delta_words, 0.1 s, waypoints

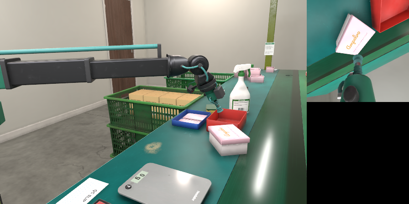R 235 259 772, 45 89 1, 56 -29 78, 40. Camera 407, -1 27 96, 100 4 0

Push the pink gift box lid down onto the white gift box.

R left 36 up 34 near 2 tipaway 1 tipright 17
